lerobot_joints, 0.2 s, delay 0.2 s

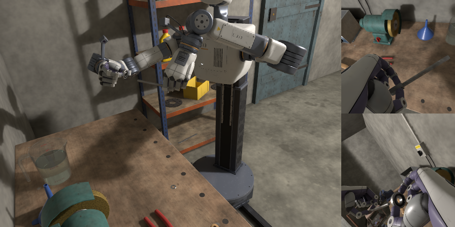R joints 71 27 -46 70 -57 45 -163, 678 -23 716, -23 96 -18, 92 27 27, 16, tips 17 25 107, 17 67 108, 6 45 63, -10 42 56, -22 42 51. L joints 103 34 -74 81 82 -87 68, 639 130 680, -11 -38 -92, -96 -22 20, 2, tips 18 -33 107, 19 -55 110, 6 -45 62, -10 -42 56, -22 -42 51. Torso joints 692. Base. Camera 1218 612 1015, -67 -56 -49, -61 79 -7
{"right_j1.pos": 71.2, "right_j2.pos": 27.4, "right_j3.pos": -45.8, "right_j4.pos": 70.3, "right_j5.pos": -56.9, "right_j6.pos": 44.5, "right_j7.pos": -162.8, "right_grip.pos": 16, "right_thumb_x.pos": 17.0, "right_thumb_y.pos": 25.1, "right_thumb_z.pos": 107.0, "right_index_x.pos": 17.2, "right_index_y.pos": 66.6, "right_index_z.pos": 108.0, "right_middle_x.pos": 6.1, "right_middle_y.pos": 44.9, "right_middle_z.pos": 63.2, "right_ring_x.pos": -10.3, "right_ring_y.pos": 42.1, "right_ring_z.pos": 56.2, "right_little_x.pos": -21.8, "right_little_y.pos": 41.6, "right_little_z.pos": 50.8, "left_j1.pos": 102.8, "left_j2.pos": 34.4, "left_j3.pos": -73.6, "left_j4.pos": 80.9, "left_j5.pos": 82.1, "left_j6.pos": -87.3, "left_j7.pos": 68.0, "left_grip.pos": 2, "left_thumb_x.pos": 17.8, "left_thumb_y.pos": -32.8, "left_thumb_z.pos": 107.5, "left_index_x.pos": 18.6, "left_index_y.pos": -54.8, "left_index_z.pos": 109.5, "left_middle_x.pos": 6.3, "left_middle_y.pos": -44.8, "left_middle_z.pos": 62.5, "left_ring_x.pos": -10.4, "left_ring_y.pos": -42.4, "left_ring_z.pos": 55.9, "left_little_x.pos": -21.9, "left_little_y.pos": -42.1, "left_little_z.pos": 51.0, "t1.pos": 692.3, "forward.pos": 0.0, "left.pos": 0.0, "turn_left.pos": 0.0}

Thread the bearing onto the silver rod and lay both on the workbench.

{"right_j1.pos": 70.8, "right_j2.pos": 25.8, "right_j3.pos": -47.2, "right_j4.pos": 72.3, "right_j5.pos": -58.5, "right_j6.pos": 41.3, "right_j7.pos": -160.7, "right_grip.pos": 1, "right_thumb_x.pos": 17.9, "right_thumb_y.pos": 37.5, "right_thumb_z.pos": 101.5, "right_index_x.pos": 19.6, "right_index_y.pos": 53.2, "right_index_z.pos": 101.9, "right_middle_x.pos": 6.1, "right_middle_y.pos": 44.4, "right_middle_z.pos": 63.2, "right_ring_x.pos": -10.1, "right_ring_y.pos": 41.9, "right_ring_z.pos": 56.5, "right_little_x.pos": -21.4, "right_little_y.pos": 41.6, "right_little_z.pos": 50.6, "left_j1.pos": 102.9, "left_j2.pos": 34.5, "left_j3.pos": -73.1, "left_j4.pos": 79.9, "left_j5.pos": 82.9, "left_j6.pos": -87.5, "left_j7.pos": 66.3, "left_grip.pos": 0, "left_thumb_x.pos": 19.7, "left_thumb_y.pos": -50.8, "left_thumb_z.pos": 96.1, "left_index_x.pos": 23.7, "left_index_y.pos": -33.8, "left_index_z.pos": 92.5, "left_middle_x.pos": 6.3, "left_middle_y.pos": -44.9, "left_middle_z.pos": 62.5, "left_ring_x.pos": -10.7, "left_ring_y.pos": -42.6, "left_ring_z.pos": 55.6, "left_little_x.pos": -21.3, "left_little_y.pos": -41.6, "left_little_z.pos": 51.2, "t1.pos": 692.3, "forward.pos": 0.0, "left.pos": -0.1, "turn_left.pos": 0.0}
